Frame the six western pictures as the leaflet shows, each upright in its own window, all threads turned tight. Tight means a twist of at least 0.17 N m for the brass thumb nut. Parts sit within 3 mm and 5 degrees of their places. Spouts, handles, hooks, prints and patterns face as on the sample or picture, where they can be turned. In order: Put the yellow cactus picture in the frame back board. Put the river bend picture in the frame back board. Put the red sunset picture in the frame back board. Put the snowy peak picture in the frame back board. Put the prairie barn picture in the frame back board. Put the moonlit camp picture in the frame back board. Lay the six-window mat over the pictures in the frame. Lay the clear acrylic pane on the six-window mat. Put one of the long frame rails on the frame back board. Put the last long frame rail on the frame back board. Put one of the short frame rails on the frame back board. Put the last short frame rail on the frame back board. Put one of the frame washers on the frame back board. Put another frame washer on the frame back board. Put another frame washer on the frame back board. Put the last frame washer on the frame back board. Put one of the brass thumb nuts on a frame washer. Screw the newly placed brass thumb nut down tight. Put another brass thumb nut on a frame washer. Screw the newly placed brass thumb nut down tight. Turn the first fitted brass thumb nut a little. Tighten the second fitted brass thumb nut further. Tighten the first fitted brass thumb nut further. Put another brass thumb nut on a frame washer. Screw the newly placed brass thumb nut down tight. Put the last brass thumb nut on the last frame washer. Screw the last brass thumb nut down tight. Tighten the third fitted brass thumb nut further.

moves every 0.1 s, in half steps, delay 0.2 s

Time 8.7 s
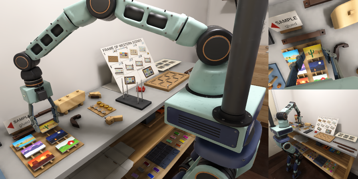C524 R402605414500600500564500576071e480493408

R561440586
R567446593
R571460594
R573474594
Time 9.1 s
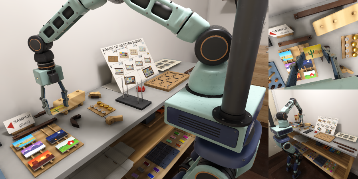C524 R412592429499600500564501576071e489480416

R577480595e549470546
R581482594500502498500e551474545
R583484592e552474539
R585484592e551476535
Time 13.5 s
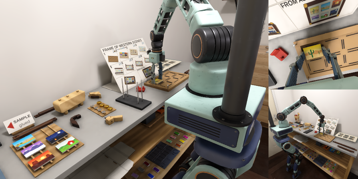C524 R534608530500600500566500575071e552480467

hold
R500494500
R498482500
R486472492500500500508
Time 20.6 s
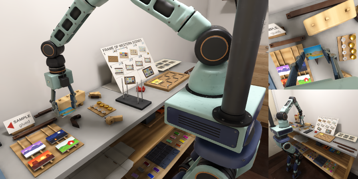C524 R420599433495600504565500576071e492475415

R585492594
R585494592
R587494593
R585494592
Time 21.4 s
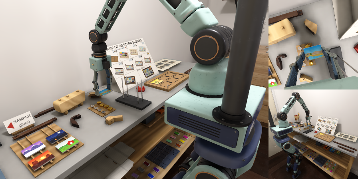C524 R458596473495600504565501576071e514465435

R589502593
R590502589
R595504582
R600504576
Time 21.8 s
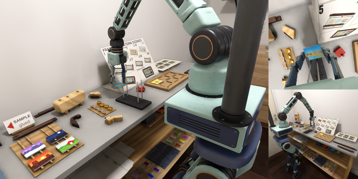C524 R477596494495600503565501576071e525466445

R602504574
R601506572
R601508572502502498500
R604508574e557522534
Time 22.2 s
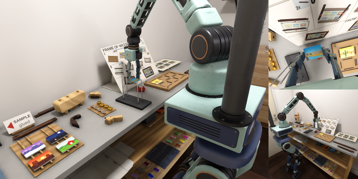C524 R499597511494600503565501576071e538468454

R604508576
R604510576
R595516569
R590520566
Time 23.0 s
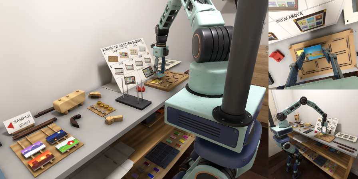C524 R543603542495600503566501575071e561484469

hold
R502500502
hold
hold
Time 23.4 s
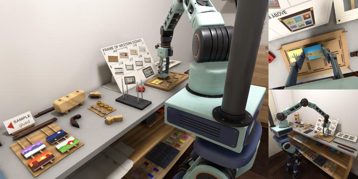C524 R547605546495600503566501575071e563486471

R498508500
R498516500
R498518500
R500514500
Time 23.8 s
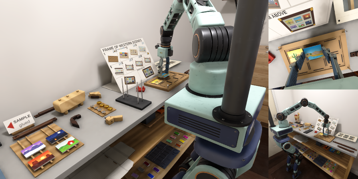C524 R547605546495600504566500575071e563486471

R500512500
R500508500
hold
R500500500
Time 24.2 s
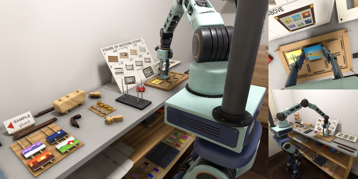C524 R547608546495600504566501575071e563488472

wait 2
R500500500500500502510
R500500500500500502506
R500500500500500500500
hold
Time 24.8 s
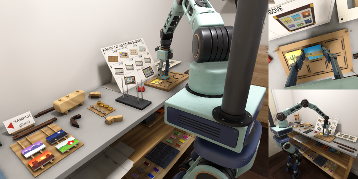C524 R547609546495600504566501575071e563489472

R500494500
R500482500
R490476488500500500508
R475476464
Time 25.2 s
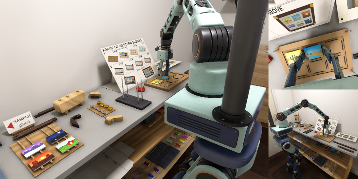C524 R547608546495600504566501575077e563488472

R456480439
R442484420
R434488409498500498500
R433490407
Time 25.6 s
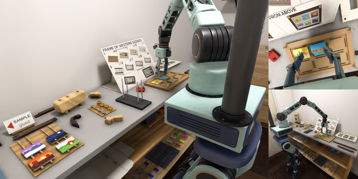C524 R542603538495600504566501575085e561480467

R434490411
R436490412
R434492409
R431492405498500498500
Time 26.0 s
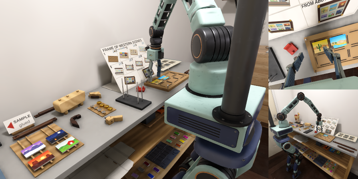C524 R526600516495600504566500575085e550466455

R426492400
R425492398
R425494396
R425496396498498498500
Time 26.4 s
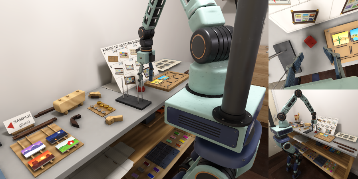C524 R512599498496600503566500575085e542460448

R423496397
R421496397
R424496399498500500500
R423498397496500501500
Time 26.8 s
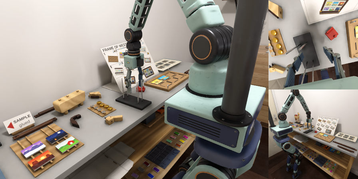C524 R496598475498600503565499576085e532455436

R424500399
R424500399498500498500
R423500395
R423502397498498500500e460508461
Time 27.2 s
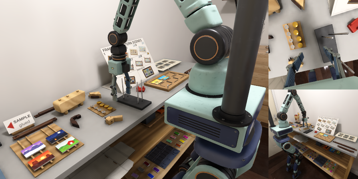C524 R477597450498600502565500576085e519454422

R423504397
R426504400498500500500
R423504397
R421506397498500500500
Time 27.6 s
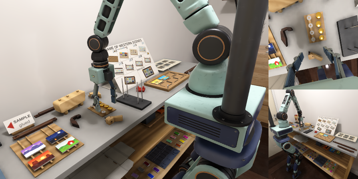C524 R462597431499600502565499576085e512456415

R423506397
R425508396498498500500
R425508398498498500500
R424508399
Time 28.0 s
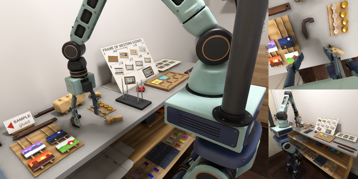C524 R445599408500600501565499576085e502461403

R424510401498500500500
R429510404
R437510416498500500500
R450508430
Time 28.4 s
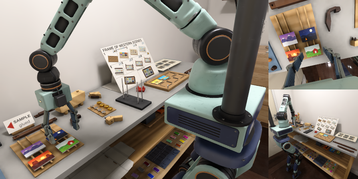C524 R429601386501600501565499576085e492470392

R462506448
R475504466
R486502482
hold
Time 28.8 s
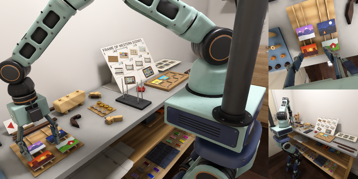C524 R417603370501600501565499576085e485479384

hold
hold
R498506500
R498514500
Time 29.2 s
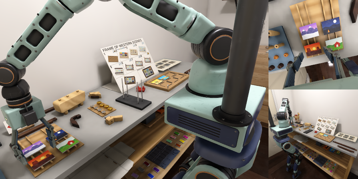C524 R415603368501600500565500576085e484480383

R498524502
R498528502
R498524500
R500516500
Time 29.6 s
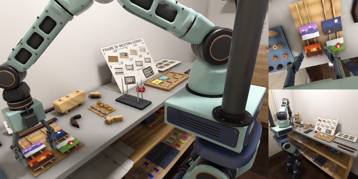C524 R415606368501600500565500576085e483483382

hold
hold
R500500500
R500500500500498500479
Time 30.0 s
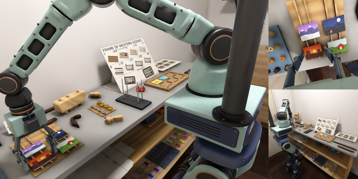C524 R415609368500600500565500576085e482485382

hold
hold
hold
hold
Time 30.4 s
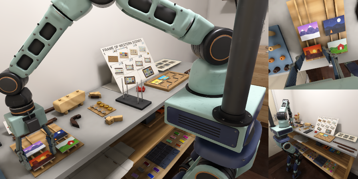C524 R415609368500600500564500577071e482484382

hold
R500500500500500500492
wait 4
R500490500
R503478504
R516470521
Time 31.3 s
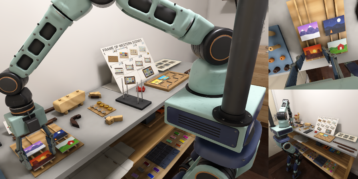C524 R415609368500600500564500577071e482484382

R533470543
R550470568
R561470584500502498500
R569468593
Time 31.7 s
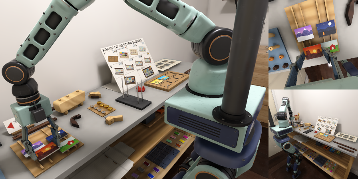C524 R420603375500600500564500577071e486478385

R573468596
R574468598
R574468600
R574468600
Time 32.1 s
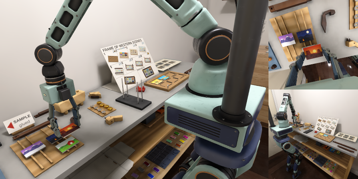C524 R435596395500600499565500576071e496465396

R574468598
R574466598
R574464598
R571466596
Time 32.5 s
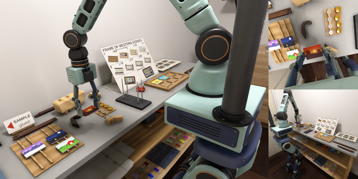C524 R452589416500600499564500576071e509455406

R571466596
R573466596
R572468598
R574472600
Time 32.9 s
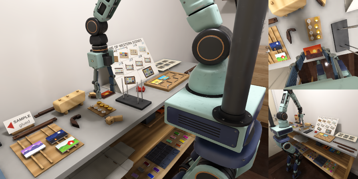C524 R470580440500600499565500576071e525448413

R574476598
R574482598502502500500
R574488598
R576496601
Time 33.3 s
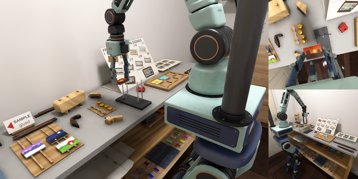C524 R484575459500600499565501576071e532446417

R577504603
R574512600
R574518598e519524557
R573526596
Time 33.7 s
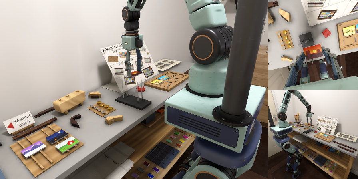C524 R501575481500600499565501576071e538447425

R574534598
R571538596
R571540596
R571540596
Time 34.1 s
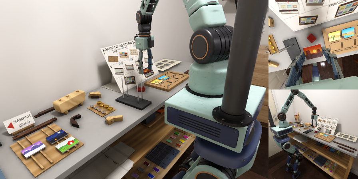C524 R519582505500600498565501576071e543456442

R571538596
R571538596
R571536594
R571536594
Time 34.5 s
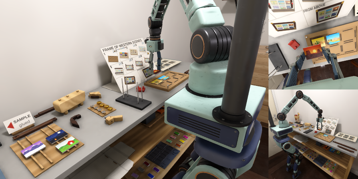C524 R533590523500600498565501576071e547465454

R571536596502502500500
R569536593
R564534588
R553528573
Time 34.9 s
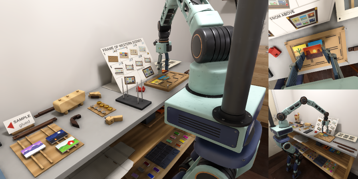C524 R549598544500600498566502575071e554482468

R542522557
R528514539
R515508526
R507504513
